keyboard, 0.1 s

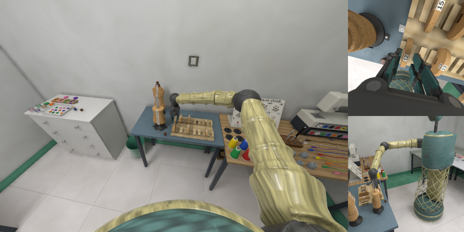R 5 705 772, -1 100 0, 99 1 -17, 29. Base. Head -10 40. Camera 824, 0 64 76, 100 0 0

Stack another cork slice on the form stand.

> f6 s1
